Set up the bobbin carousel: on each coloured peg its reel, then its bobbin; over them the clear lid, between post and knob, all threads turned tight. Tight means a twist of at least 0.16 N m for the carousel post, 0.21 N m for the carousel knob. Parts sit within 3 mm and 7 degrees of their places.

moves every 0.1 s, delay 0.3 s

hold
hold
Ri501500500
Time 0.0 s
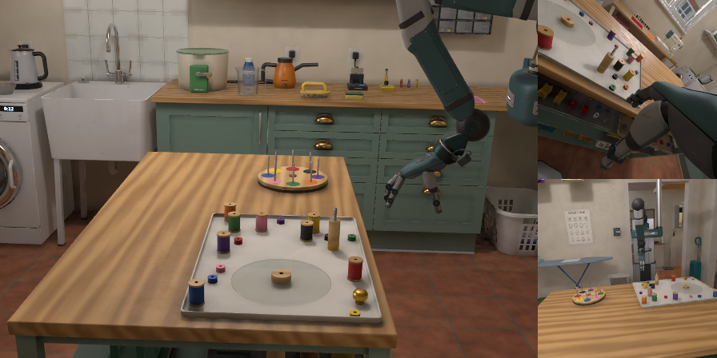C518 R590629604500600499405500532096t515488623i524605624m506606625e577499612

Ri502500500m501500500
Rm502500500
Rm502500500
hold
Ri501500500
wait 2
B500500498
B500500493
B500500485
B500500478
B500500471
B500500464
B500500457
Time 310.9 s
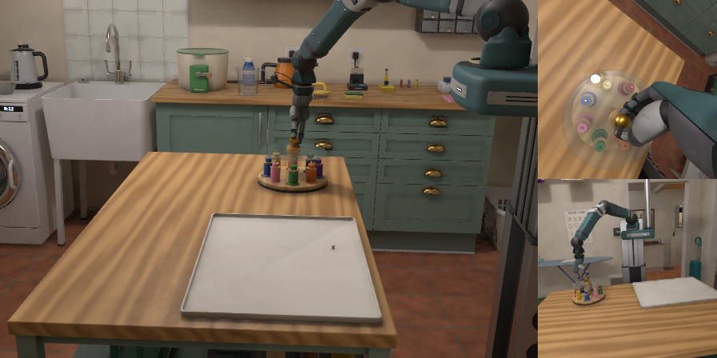C518 R521617718479580443528560575020t515531624i523566625m506566625e575500676

R502500495500550500500
R501500495500550500500
R500500495499550500500
R499499495499548500500
R499499497499537499500
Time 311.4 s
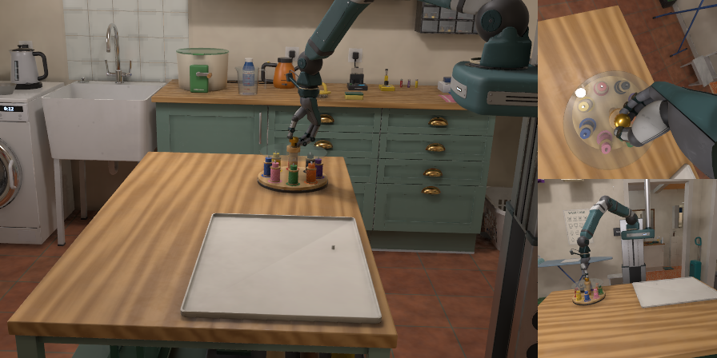C518 R521617717441580485577561521020t516531624i523566625m506566625e574493673

R499499498499523499500
R500499499499511499500
Rt502520493
R501499500500501500500
hold
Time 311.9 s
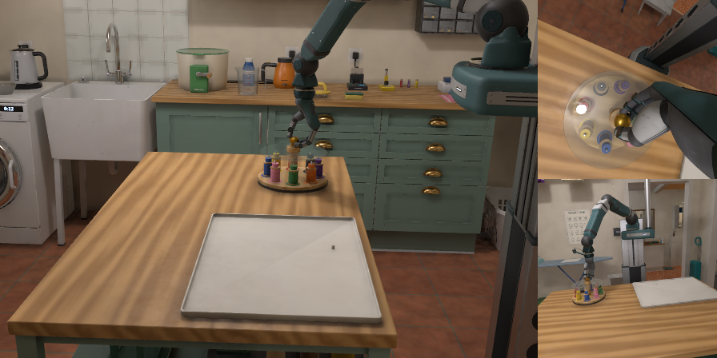C518 R521617717446579528571561464020t516531624i523566625m506566625e572492670

hold
hold
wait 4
R501498500499497499500t501510497i499493498m500494497
R502497500499494499500t501500500i500499500m500499500
R502497501500490500500t500498500i500502500m500502500
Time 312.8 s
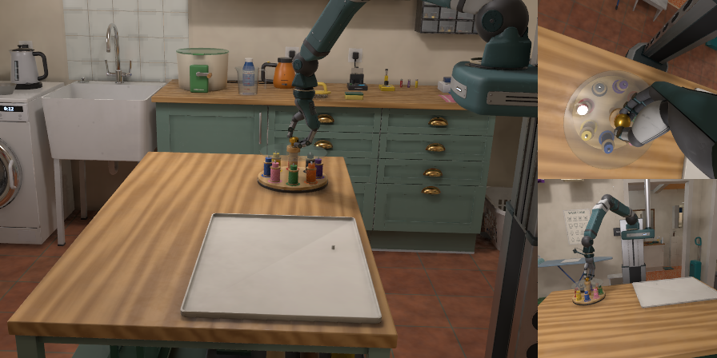C518 R521617717447579530569561461020t515531624i523566625m506566625e572492670

R502496501500484500500t500496500i500504500m500504500
R502497503500470500500t499493500i500505499m500505499
R501498504500457499500i500504499m500504499
R500500505500451499500m500503500
R499500505500450500500i500501500m500501500
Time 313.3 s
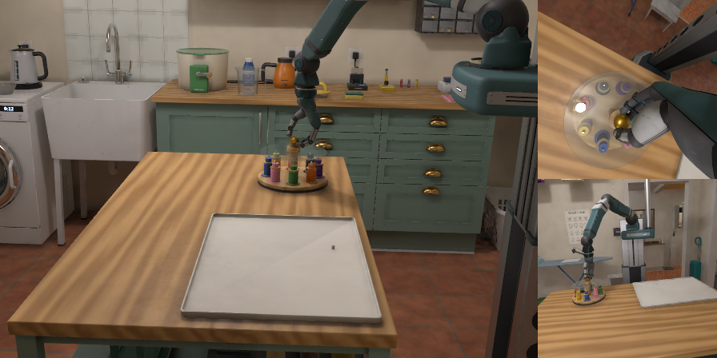C518 R521616717442580518576561477028t516528624i524571626m506570626e573492670

R499500504500450500500i500498500m500499500
R498500504500449500500t500499501
R497500504500448500500
R496500503500447500500
R496500502500447500500i500499501
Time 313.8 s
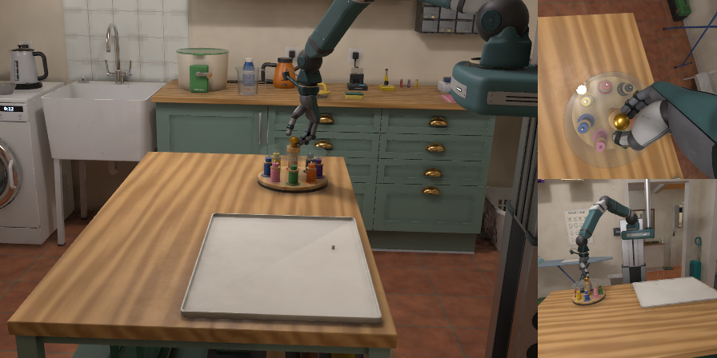C518 R521615717451580466566560545035t515523624i524573625m506573625e575494674

R495500501500446500500
R495500500500446501500
R495500499500445501500i500498500
R495500498500444500500
R495500497500444500500
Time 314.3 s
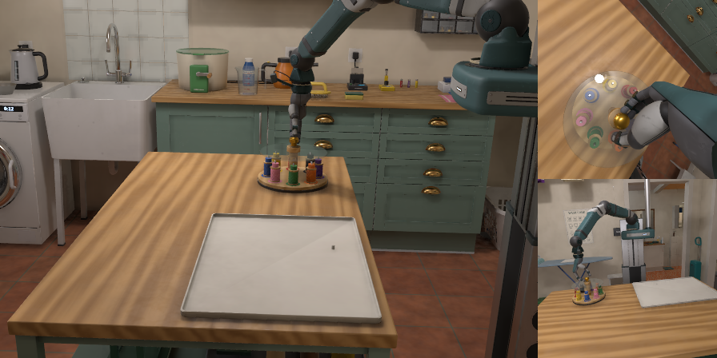C518 R521615718502580440499560580036t515522625i524573626m506572625e574502676

R496500496500444500500i500497499
R497499495500443500500
R498499494500443500500
R499499495500443500500
R501500494500443500500
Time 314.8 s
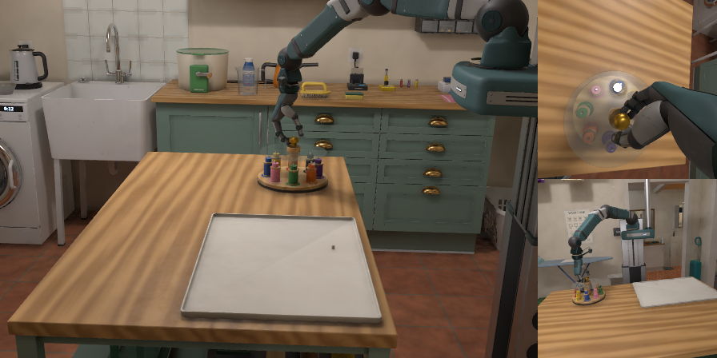C518 R520616718553580470431560539035t515522625i524572626m506572625e571510674

R502500494500444500500
R503499495500444500500
R503499496500444500500
R504500497500445500500
R505500498500446500500
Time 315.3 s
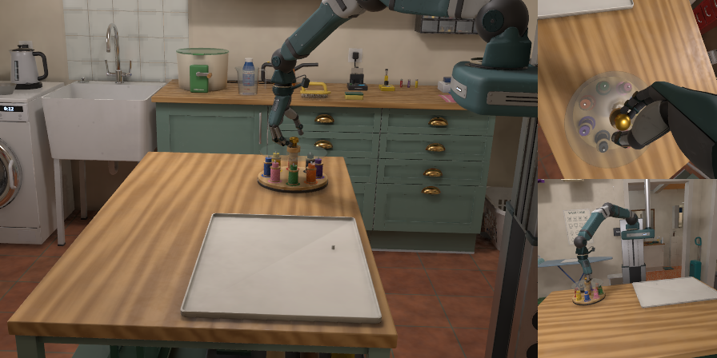C518 R520615717552580531431560459035t515522625i524572625m506572625e568507670

R505499499500447500500
R505499499500447500500
R506500500500448499500
R505501501500450499500
R503502502500462500500i499499500
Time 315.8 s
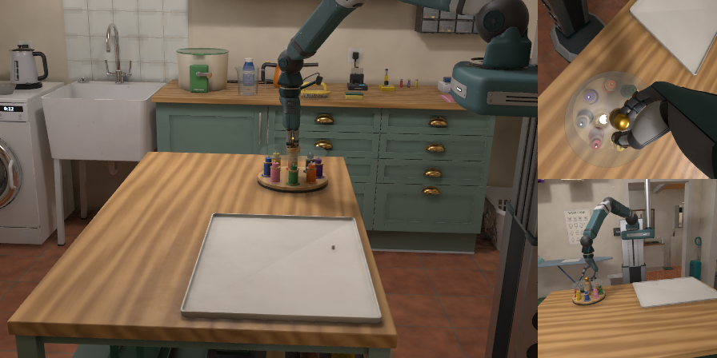C518 R520615717501580560498560420035t515522625i524572625m506572625e568498668

R501502502500476500500i499500500
R501502500500489500500
Ri500501500
R500500500500500500500i501501500
hold
